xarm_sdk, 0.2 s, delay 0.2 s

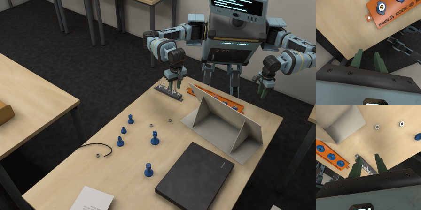R 552 -341 916, -1 0 -100, 54 -84 0, 38. L 488 153 864, 0 0 -100, -97 -26 0, 34. Base. Camera 1732 -305 1898, -72 -8 -69, -11 99 0
right.set_servo_cartesian([551.6, -340.5, 915.8, -179.8, 0.4, 32.9])
right.set_gripper_position(294)
left.set_servo_cartesian([487.6, 152.8, 863.7, 179.9, 0.0, -74.8])
left.set_gripper_position(266)
base.move(0.0, 0.0, 0.0)

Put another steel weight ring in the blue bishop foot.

right.set_servo_cartesian([618.5, -345.5, 842.2, -180.2, 0.5, 53.1])
left.set_servo_cartesian([487.6, 152.8, 863.7, 179.8, 0.0, -74.8])
base.move(0.0, 0.1, 0.0)
